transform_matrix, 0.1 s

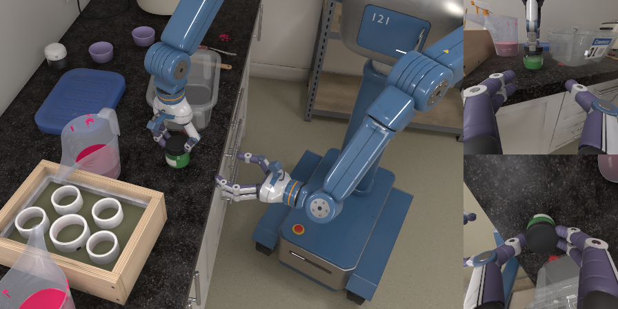R 623 -339 66, -1 0 -100, 6 -100 0, 44, tips 0 -30 145, 12 30 146, -12 31 146. L 597 -195 31, 1 -99 -11, -100 -1 0, 80, tips 0 49 145, 12 -48 147, -12 -48 147. Camera 1191 136 836, -59 -33 -74, -52 86 3
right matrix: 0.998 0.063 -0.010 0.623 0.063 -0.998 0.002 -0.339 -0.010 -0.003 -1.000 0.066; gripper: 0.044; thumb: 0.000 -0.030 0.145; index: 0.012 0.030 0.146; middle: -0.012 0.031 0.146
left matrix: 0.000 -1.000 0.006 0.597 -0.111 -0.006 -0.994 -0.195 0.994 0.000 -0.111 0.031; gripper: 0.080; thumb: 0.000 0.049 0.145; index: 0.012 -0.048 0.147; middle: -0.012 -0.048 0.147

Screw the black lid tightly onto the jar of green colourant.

right matrix: 0.998 0.061 -0.010 0.623 0.061 -0.998 0.009 -0.339 -0.009 -0.009 -1.000 0.068; gripper: 0.029; thumb: 0.000 0.005 0.130; index: 0.012 0.002 0.136; middle: -0.012 0.001 0.136
left matrix: 0.001 -1.000 0.006 0.598 -0.111 -0.006 -0.994 -0.195 0.994 0.001 -0.111 0.035
